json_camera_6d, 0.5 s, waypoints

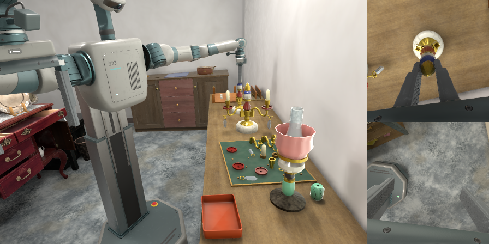R -284 20 430, 9 92 37, -61 34 -72, 128. L 415 -306 1605, 8 93 37, 24 -38 90, 25. Base. Camera 594, -9 -92 -37
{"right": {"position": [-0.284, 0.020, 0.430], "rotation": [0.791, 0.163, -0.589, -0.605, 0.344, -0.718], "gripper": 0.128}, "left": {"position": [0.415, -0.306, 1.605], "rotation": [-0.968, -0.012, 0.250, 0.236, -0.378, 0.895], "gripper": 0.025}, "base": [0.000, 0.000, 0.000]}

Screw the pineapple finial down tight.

{"right": {"position": [-0.283, 0.019, 0.430], "rotation": [0.791, 0.163, -0.589, -0.605, 0.344, -0.718], "gripper": 0.128}, "left": {"position": [0.415, -0.302, 1.606], "rotation": [-0.212, -0.348, 0.913, 0.974, -0.155, 0.167], "gripper": 0.000}, "base": [0.000, 0.000, 0.000]}
